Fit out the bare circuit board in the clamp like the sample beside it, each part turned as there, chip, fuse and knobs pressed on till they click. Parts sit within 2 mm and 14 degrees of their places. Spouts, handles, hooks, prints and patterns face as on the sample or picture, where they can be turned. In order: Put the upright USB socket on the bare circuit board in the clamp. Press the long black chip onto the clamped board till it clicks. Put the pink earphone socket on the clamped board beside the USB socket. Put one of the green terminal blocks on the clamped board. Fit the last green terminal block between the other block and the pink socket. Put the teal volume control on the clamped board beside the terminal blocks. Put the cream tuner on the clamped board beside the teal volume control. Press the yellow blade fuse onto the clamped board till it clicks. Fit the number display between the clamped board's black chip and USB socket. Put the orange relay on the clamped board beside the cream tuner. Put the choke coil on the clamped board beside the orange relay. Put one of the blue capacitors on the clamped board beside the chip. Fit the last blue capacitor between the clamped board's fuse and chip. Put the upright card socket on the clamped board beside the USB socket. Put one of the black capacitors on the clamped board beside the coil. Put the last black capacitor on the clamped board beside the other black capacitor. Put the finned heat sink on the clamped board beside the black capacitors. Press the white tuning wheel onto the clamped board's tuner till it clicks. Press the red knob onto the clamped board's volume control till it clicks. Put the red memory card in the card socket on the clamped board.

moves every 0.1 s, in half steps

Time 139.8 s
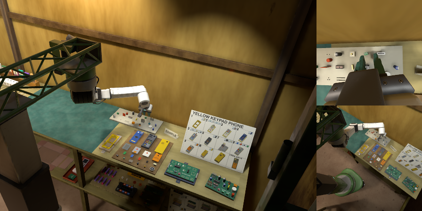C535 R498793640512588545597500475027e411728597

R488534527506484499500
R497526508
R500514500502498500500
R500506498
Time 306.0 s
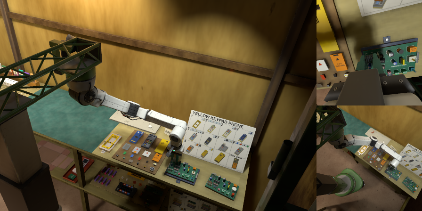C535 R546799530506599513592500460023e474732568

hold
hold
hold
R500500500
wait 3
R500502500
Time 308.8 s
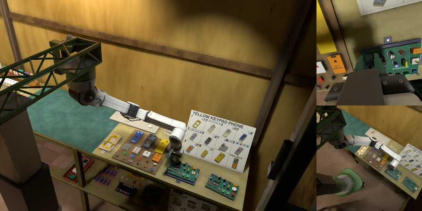C535 R546801531506599513592500460029e473733567

hold
hold
hold
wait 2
R498480500
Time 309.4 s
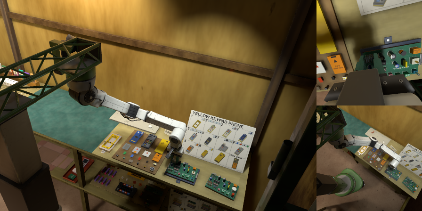C535 R546801531506599513592500460027e473733567

R494462505500500500511e500484518
R478456526498500500500
R458464549498500502500
R442478569496500502500
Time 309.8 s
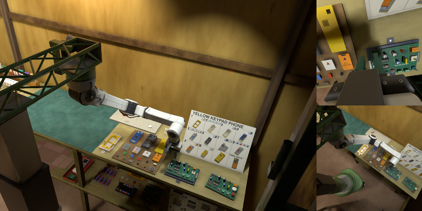C535 R542794536506599512592500460027e469732574

R437492581496500502500e423506558
R440500589496500504500e421502555
R446500594e425498550
R453500598496500502500e430494544
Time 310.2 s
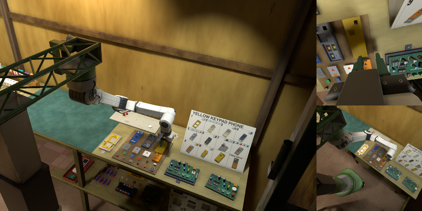C535 R529793554504599509592500460038e452733585

R459500603496498502500
R461498603496498504500
R463500603496500504500
R463500603
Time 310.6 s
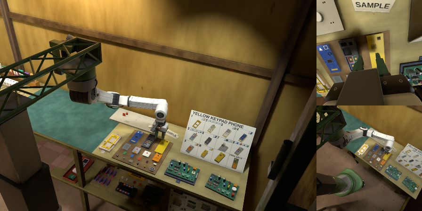C535 R521793576503600506592500460038e439731592

R463500603498500502500
R461498601496500502500e458480524
R463498603496500502500e462478523
R461500603496500502500e468480519
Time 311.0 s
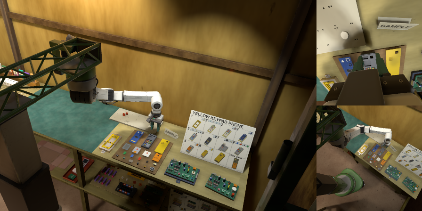C535 R514793595502600504592500460038e430727597

R463504599496500502500e475484514
R466520589e483490509
R474534574498498502500
R482542545
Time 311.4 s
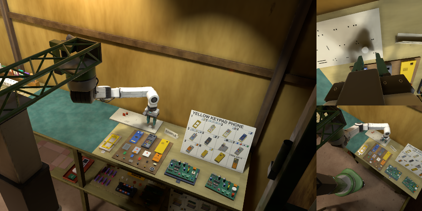C535 R506797616500600501592500461038e426725599

R492538519
R498528504
R500514500500500500500
R500506498
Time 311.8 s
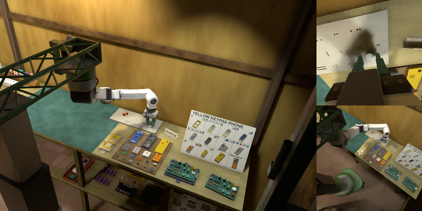C535 R505803619500600500592500461038e427727598

hold
hold
hold
R500510500
R500520500
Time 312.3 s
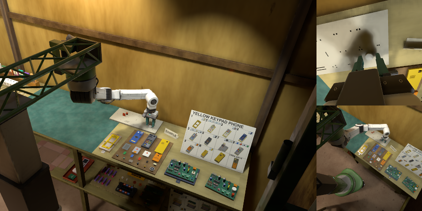C535 R505803619500600500592500461038e427727598

R500520500
R500510500
R500504498
hold
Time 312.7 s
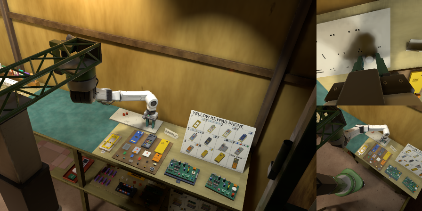C535 R505807619500600500592500461038e428728597

R500500500500500500462
hold
hold
hold
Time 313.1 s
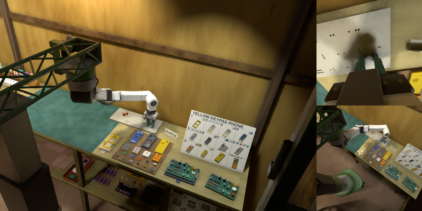C535 R505807619500600500592500461029e428728597

hold
hold
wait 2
R500480498
R503458492
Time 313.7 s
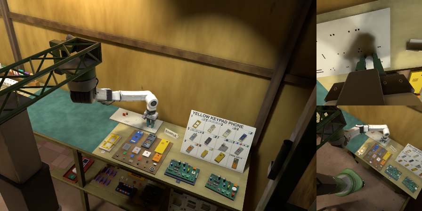C535 R505807619500600500592500461025e428728597

R508436475e491478515
R518430451e497478516
R527448424
R534474405
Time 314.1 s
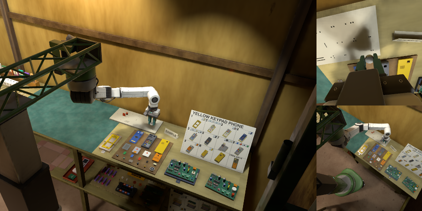C535 R509793609500600500592500461025e427725599

R537490397
R539496397
R539500395e542512482
R539500395
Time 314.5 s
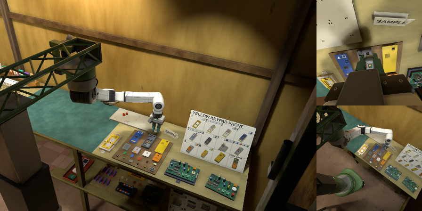C535 R517792588500600500592500461025e434728596

R537498397
R537498397
R539498395
R539498397e561506469
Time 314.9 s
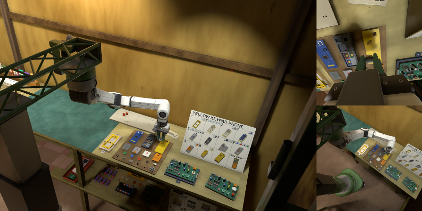C535 R525792566500600500592500461025e445731590

R541498397e565502467
R545498399
R554498404
R564498411
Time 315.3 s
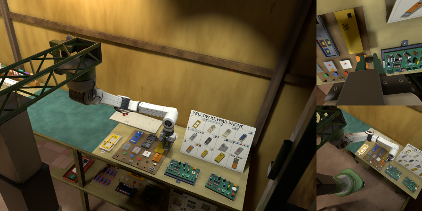C535 R534791545499600500592501461025e460732581

R573498420e585482443
R581500425e588474439
R584500429
R584500429
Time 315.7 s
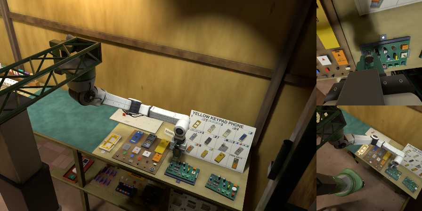C535 R551791528499600500592501461025e478727568

R586498431
R586500433
R580510437
R569518446
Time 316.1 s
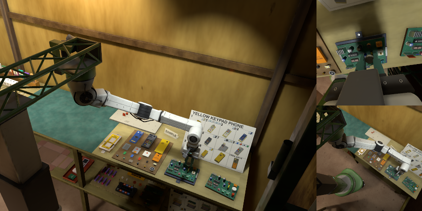C535 R566792516499600500592501461025e494720548

R545528466
R523532486
R510526499
R504514500
